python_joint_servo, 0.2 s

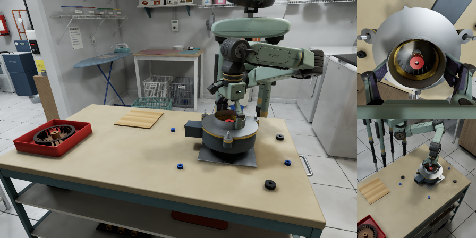R joints -48 110 75 99 68 101 2, 699 -49 122, 0 0 -100, -85 -52 0, 111. Torso joints 620. Base. Camera 1412 -30 456, -87 -26 -42, -27 96 -3
arm.servo_j([-0.831, 1.915, 1.310, 1.733, 1.182, 1.758, 0.034])
arm.gripper.move(0.111)
torso.move(0.620)
base.move(0.000, 0.000, 0.000)

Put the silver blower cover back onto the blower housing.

arm.servo_j([-0.833, 1.914, 1.310, 1.738, 1.183, 1.757, 0.032])
arm.gripper.move(0.120)
